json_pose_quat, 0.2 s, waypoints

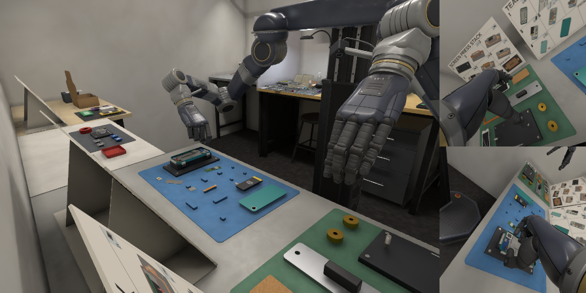R 374 -261 60, 0 0 -100, 4 100 0, 21, tips 16 22 107, 17 72 108, 6 43 74, -10 41 65, -22 40 58. L 430 268 193, 0 0 -100, -100 0 0, 96, tips 15 12 123, 21 -106 124, 4 -106 125, -13 -107 122, -28 -104 102. Base. Camera 836 436 386, -57 -73 -38, -77 63 -5
{"right": {"position": [0.374, -0.261, 0.060], "rotation": [0.001, -0.020, -1.000, 0.000], "gripper": 0.021, "thumb": [0.016, 0.022, 0.107], "index": [0.017, 0.072, 0.108], "middle": [0.006, 0.043, 0.074], "ring": [-0.010, 0.041, 0.065], "little": [-0.022, 0.040, 0.058]}, "left": {"position": [0.430, 0.268, 0.193], "rotation": [0.001, 0.707, -0.707, -0.001], "gripper": 0.096, "thumb": [0.015, 0.012, 0.123], "index": [0.021, -0.106, 0.124], "middle": [0.004, -0.106, 0.125], "ring": [-0.013, -0.107, 0.122], "little": [-0.028, -0.104, 0.102]}, "base": [0.000, 0.000, 0.000]}

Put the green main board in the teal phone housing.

{"right": {"position": [0.373, -0.261, 0.068], "rotation": [0.002, -0.020, -1.000, -0.001], "thumb": [0.017, 0.021, 0.107], "ring": [-0.010, 0.041, 0.066], "little": [-0.021, 0.040, 0.059]}, "left": {"rotation": [0.001, 0.707, -0.707, 0.000]}}
